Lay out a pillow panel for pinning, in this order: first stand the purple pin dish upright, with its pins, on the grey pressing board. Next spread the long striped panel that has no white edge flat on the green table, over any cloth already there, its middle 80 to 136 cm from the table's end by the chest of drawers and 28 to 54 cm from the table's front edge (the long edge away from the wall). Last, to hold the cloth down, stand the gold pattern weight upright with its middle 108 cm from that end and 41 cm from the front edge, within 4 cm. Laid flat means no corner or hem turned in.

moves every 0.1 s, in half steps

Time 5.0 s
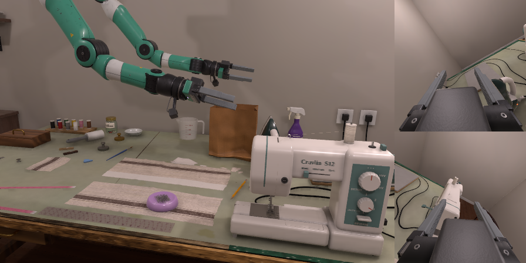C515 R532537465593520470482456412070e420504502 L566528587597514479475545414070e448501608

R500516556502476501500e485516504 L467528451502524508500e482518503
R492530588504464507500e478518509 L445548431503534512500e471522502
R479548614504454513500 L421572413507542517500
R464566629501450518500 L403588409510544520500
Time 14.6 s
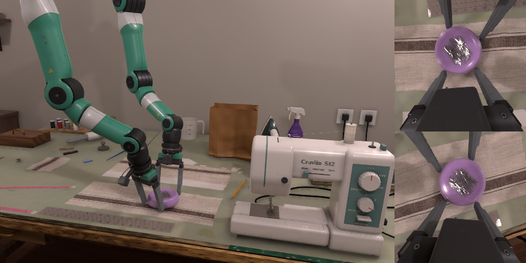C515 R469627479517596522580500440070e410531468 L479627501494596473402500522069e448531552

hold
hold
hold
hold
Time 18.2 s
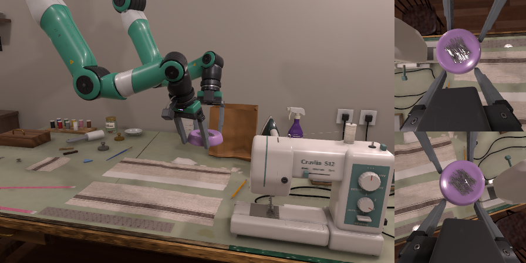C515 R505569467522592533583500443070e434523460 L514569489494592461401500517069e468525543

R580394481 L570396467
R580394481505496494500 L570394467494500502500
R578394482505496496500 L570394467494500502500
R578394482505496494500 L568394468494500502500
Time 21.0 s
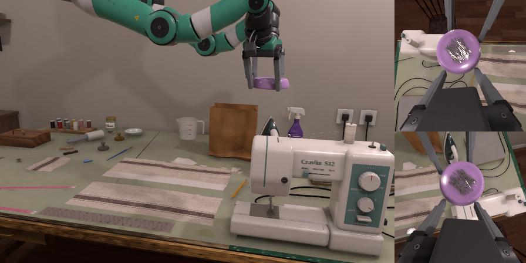C515 R556527472523590538586500449070e484487461 L564527494496590456401500510069e516496543

B535551510
B538555510
B540558511
B542560511
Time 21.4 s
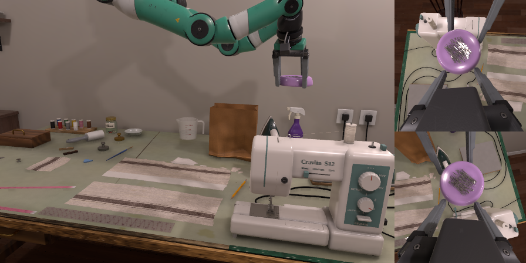C515 R582527490521590539587500451070e509487476 L588527513497590456400500507069e538496560

B542561511
B542561511
B542561512
B541560512
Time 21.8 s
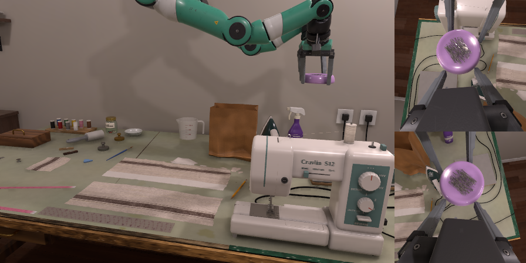C515 R608527512520590539589500454070e536487495 L615527535499590456400500504069e562496580

B539557511
B537554510
B535549509
B532545508
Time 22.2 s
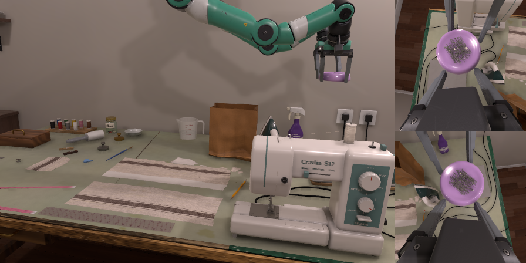C515 R631527531519590540590500457070e560487513 L637527554500590456400500501069e584495598

B528539507
B523534507
B519527506
B514520504
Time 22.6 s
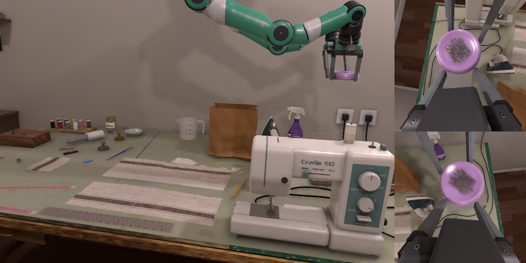C515 R645527543518590540591500459070e576487525 L650527566501590456400500499069e598495610

B509513502
hold
hold
hold
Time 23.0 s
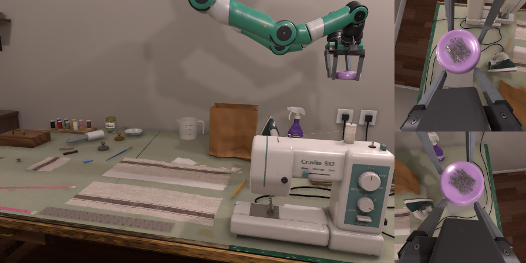C515 R647527544518590540591500459070e579487527 L652527568501590456400500499069e601495613

hold
hold
hold
R500502508 L496504493
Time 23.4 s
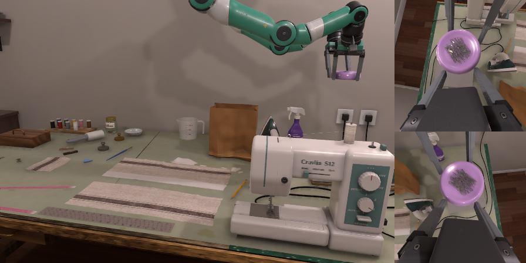C515 R647527544518590540591500459070e579487527 L652527568501590456400500499069e600495613

R500512508e498516501 L496512493e500514500
R500524508e498528501 L496524493e500526500
R500538508e500542500 L496538493e500540500
R502548508e498550501 L496548493e500550500
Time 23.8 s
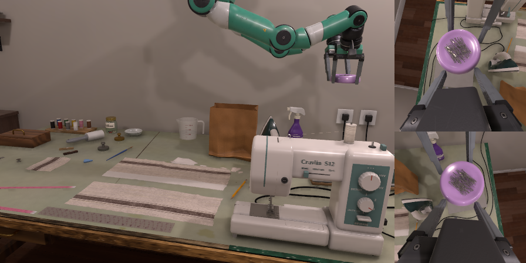C515 R647531544518590540591500459070e579490527 L652531568501590456400500499069e600499613

R502560508e498558501 L496560493e498558501
R502568508e496564501 L496568493e496564501
R500568508e496566501 L496570493e496564501
R500564508e498564501 L496564493e498562501
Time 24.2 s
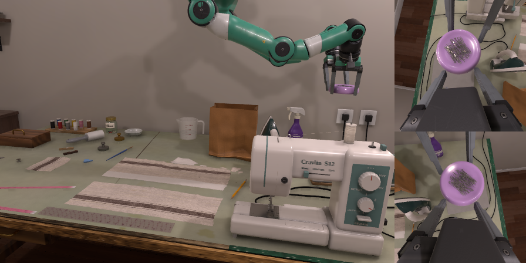C515 R647542544518590540591500459070e579500527 L652542568501590456400500499069e600508613

R502558508e498562501 L496560493e498560501
R502556508e500560500 L498556492e500560500
R502558508e500560500 L498558492e500560500
R502558508e498562501 L496558493e500560500
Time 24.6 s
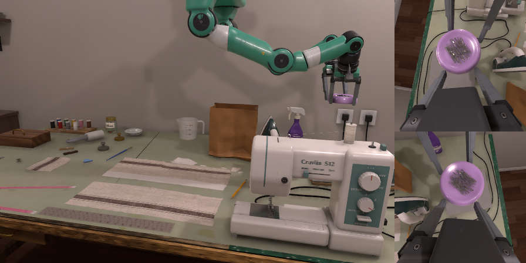C515 R647551544518590540591500459070e579509527 L652551568501590456400500499069e600518613

R500558508e498562501 L496558493e500560500
R500558508e498562501 L496558493e498560501
R500554508e498560501 L496554493e500558500
R502554508e500558500 L496554493e500558500
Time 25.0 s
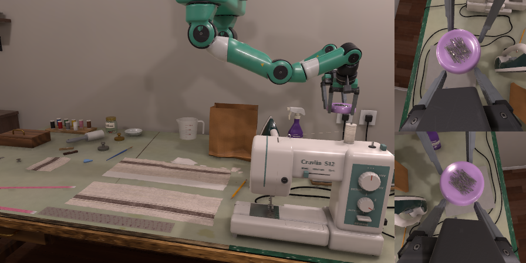C515 R647561544518590540591500459070e579519527 L652561568501590456400500499069e600528613

R502556508e500560500 L498556492e500558500
R502560508e500562500 L498560492e500560500
R502560508e498562501 L496560493e500560500
R500560508e498562501 L496560493e498560501
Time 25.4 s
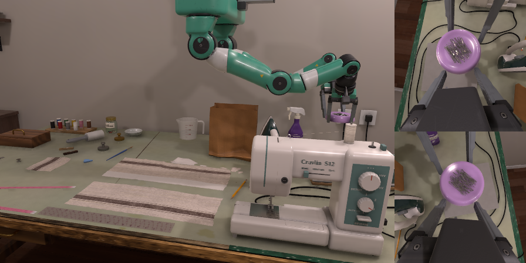C515 R647571544518590540591500459070e579528527 L652571568501590456400500499069e600537613

R500554508e498558501 L496554493e500558500
R502554508e498558501 L496554493e500556500
R502550508e501556502 L498550492e500556500
R502544508e502554501 L498544492e502554499
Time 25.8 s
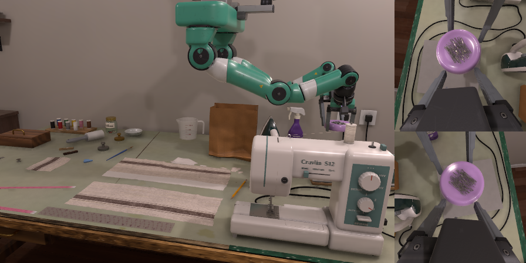C515 R647580544518590540591500459070e579537527 L652580568501590456400500499069e600546613

R502534508e501544502 L496532493e502542499
L496520493
L496508493
hold
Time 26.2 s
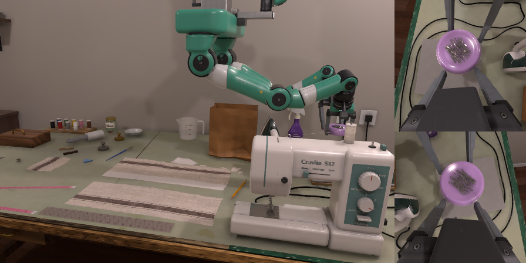C515 R647583544518590540591500459070e579543527 L652583568501590456400501499069e601551613

hold
hold
hold
hold
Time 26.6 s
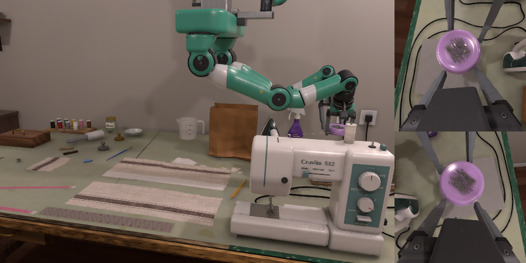C515 R647583544518590540591500459070e579543527 L652583568501590456400501499069e600551613

hold
hold
hold
hold
hold
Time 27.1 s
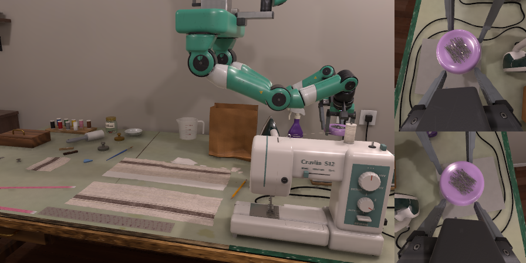C515 R647583544518590540591500459070e579543527 L652583568501590456400500499069e600551613

hold
hold
hold
hold
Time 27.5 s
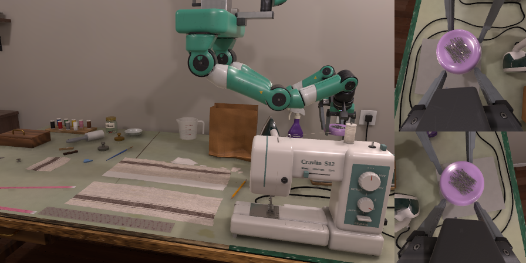C515 R647583544518590540591500459070e579543527 L652583568501590456400500499069e600551613

hold
hold
R498524507501500498500 L496524493498504501500
R495550506500502500500 L495552491498508501500
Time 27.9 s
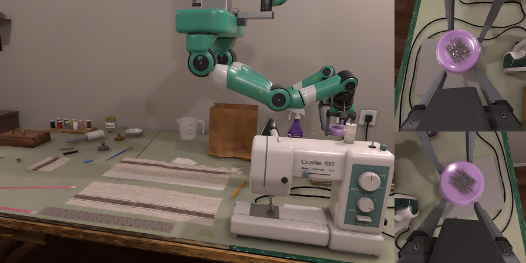C515 R647584544518590540591500458070e579543527 L652585568501590456400501499069e600552613

R491586505498506501500 L493586490501510502500
R491606505498508501500 L493606490502512501500
R489620505498508501500 L493618490504512499500
R489622505496508501500 L490622488504512499500
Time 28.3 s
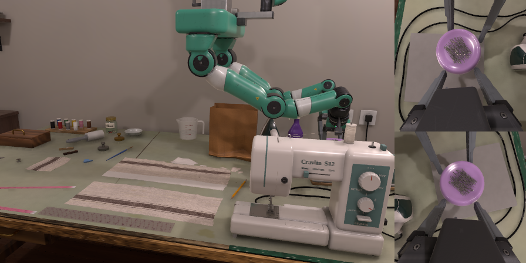C515 R645601544519591537589501454070e575550528 L651601567498591458400500504069e598555613

R491616505494506502500 L491616490504510499500
R493604504494504502500 L493604490506508498500
R497588505494502502500 L493588492506506498500
R497574505494502502500 L495574491506506498500
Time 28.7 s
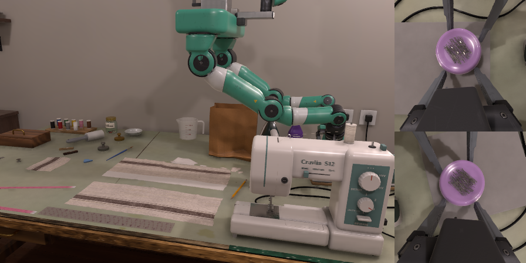C515 R644618544518593533587501451070e574553530 L651618567497593462400500508069e597556612

R500558506 L496558493504504499500
R502542508496500499500 L496542493504504499500
R502524508 L496524493
L496512493
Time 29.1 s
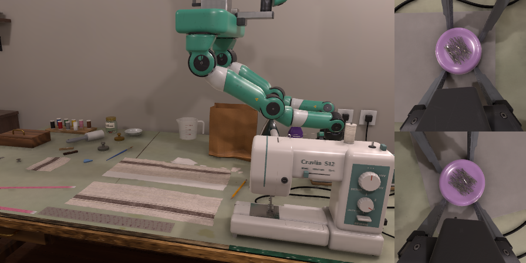C515 R643625544517594530587500450070e575551531 L651625567498594465400501508069e598554610

hold
hold
hold
L496500493497502503508
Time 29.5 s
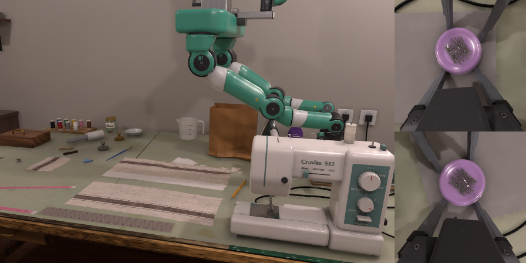C515 R643625544518594530587499450070e575552531 L651625567498594465400501509069e598554610

hold
hold
R502500506
hold
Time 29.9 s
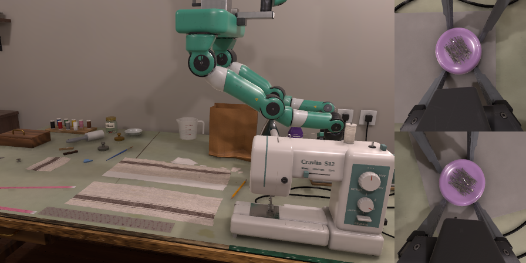C515 R644625544518594530587499450070e575552531 L651625567498594465400501509068e598553610

hold
hold
hold
hold
hold
